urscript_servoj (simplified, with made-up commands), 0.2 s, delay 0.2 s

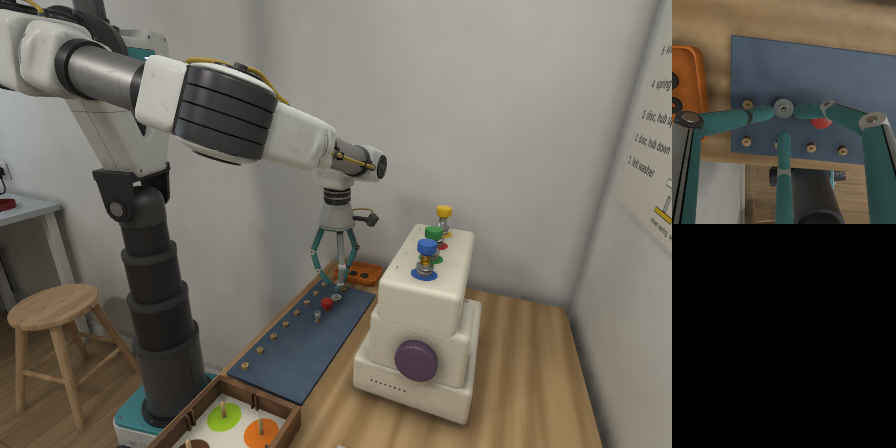R joints 79 15 -105 86 -100 72 20, 457 57 59, 0 0 -100, -59 -81 0, 25, tips 0 -19 199, 17 10 199, -16 10 199. Torso joints 420. Base. Camera 615 -671 500, -20 91 -36, 98 22 1
servoj([1.3852, 0.2659, -1.8290, 1.5020, -1.7503, 1.2563, 0.3513])
rq_move(218)
set_thumb([0.000, -0.019, 0.199])
set_index([0.017, 0.010, 0.199])
set_middle([-0.016, 0.010, 0.199])
set_torso([0.420])
set_base([0.000, 0.000, 0.0000])

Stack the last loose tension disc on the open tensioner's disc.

servoj([1.3702, 0.2621, -1.8351, 1.4904, -1.7619, 1.2428, 0.3490])
rq_move(217)
set_thumb([0.000, -0.018, 0.199])
set_index([0.017, 0.010, 0.200])
set_middle([-0.017, 0.010, 0.199])
set_base([0.000, 0.000, 0.0002])
